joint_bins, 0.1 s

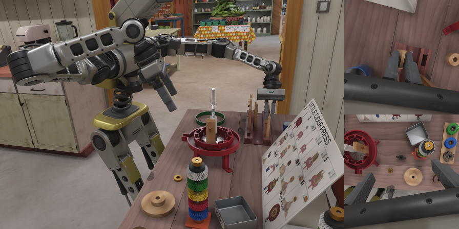R joints 144 72 -122 113 -72 78 10, 426 -296 1126, 37 20 -91, 48 -87 0, 110. L joints 85 34 -100 55 -64 64 -62, 598 210 884, 10 -40 -91, -97 -25 0, 11. Torso joints 408. Base. Camera 802 -896 1394, -49 77 -41, 86 51 -6

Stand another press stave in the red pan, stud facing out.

128 128 128 128 128 128 128 255 130 129 128 130 128 130 130 18 128 128 128 128
